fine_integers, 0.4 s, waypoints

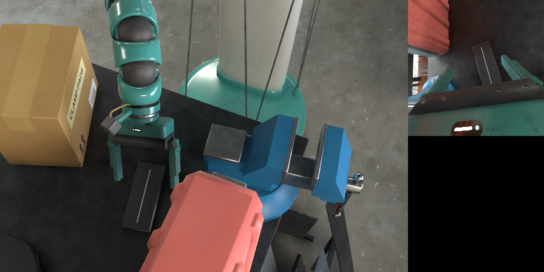R 755 43 81, 59 26 -77, 15 -96 -22, 110. Camera 1091 314 973, -45 -20 -87, -39 92 -1
75524,4264,8134,-27328,-1049,-9212,10961

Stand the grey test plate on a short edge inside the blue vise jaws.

73727,2810,5373,-28661,-3223,-10400,10961
